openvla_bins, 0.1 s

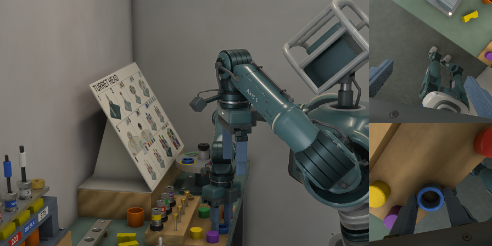R 103 283 1665, 1 97 23, 72 -16 67, 39. L 106 82 1287, 2 97 23, -16 -22 96, 110. Base. Camera 1670, -1 -97 -23

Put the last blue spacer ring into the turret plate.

128 126 128 128 128 128 72 128 128 128 128 128 128 255 128 128 128
